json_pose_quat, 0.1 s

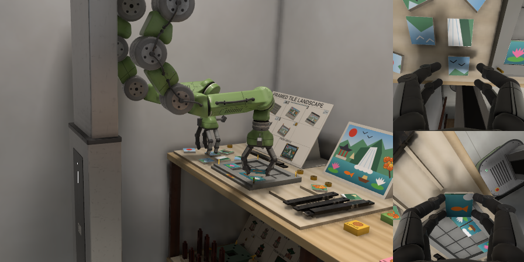R 405 -247 89, 0 -1 -100, -82 58 -1, 50, tips 19 -31 147, 18 35 146, -18 33 147, -18 -33 146. L 403 128 74, 0 0 -100, 2 -100 0, 66, tips 19 41 147, 18 -41 146, -18 -40 146, -18 41 147. Base. Camera -511 -1508 581, 45 86 -22, 89 -46 3
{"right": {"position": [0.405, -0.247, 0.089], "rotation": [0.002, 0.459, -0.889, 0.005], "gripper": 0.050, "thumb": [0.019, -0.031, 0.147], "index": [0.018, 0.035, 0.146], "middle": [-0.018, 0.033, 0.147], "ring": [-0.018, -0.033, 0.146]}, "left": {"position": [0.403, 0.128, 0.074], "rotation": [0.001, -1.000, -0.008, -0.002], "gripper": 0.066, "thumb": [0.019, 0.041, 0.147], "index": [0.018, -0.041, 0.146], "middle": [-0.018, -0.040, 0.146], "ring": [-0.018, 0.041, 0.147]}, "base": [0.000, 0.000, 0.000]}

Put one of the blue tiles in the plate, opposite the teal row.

{"right": {"position": [0.412, -0.212, 0.089], "rotation": [0.002, 0.638, -0.770, 0.000], "gripper": 0.035, "thumb": [0.018, -0.023, 0.145], "index": [0.018, 0.021, 0.144], "middle": [-0.018, 0.018, 0.144], "ring": [-0.018, -0.020, 0.144]}, "left": {"position": [0.402, 0.129, 0.074], "rotation": [0.000, -1.000, -0.008, -0.003], "index": [0.018, -0.040, 0.146]}}
